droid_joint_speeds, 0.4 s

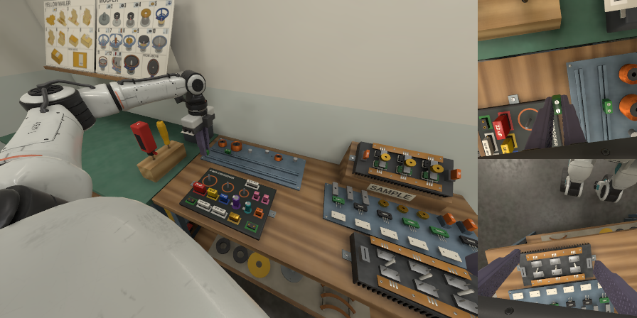R joints 125 47 -99 109 -62 98 -118, 392 -202 235, 0 0 -100, 0 100 0, 128. L joints 107 78 -106 90 93 -90 -61, 433 498 81, 1 1 -100, 96 28 1, 14. Torso joints 351. Base. Head 41 40. Camera 134 56 471, 58 50 -64, 66 -75 0

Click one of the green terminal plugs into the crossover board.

[0.00, 0.00, 0.00, 0.00, 0.00, 0.00, 0.00, 0.00, 0.02, 0.55, 0.15, 1.07, -0.06, -0.17, 0.55, 1.00, 0.000, 0.000, 0.000, 0.000, 0.00, 0.00]
